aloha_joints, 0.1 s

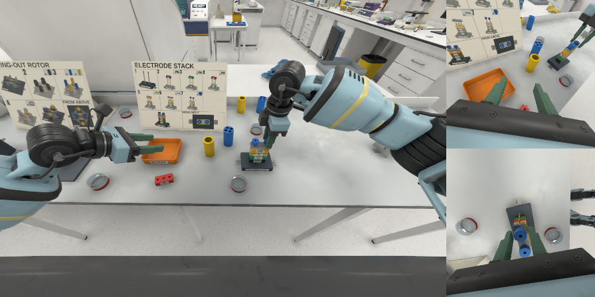R joints 105 31 -77 92 -97 100 149, 533 -154 132, 0 0 -100, -100 0 0, 32. L joints 47 56 -19 127 -111 60 0, 496 218 159, 57 -58 -57, -71 -70 0, 56. Torso joints 440. Base. Head 0 49. Camera 173 0 499, 66 0 -75, 0 -100 0
[0.817, 0.975, -0.334, 2.223, -1.938, 1.044, 0.008, 0.51, 1.835, 0.545, -1.337, 1.603, -1.686, 1.737, 2.609, 0.29, 0.440, 0.000, 0.000, 0.000, 0.000, 0.849]

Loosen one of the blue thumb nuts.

[0.817, 0.975, -0.334, 2.223, -1.938, 1.044, 0.008, 0.51, 1.834, 0.544, -1.336, 1.602, -1.686, 1.738, 2.625, 0.29, 0.440, 0.000, 0.000, 0.000, 0.000, 0.849]
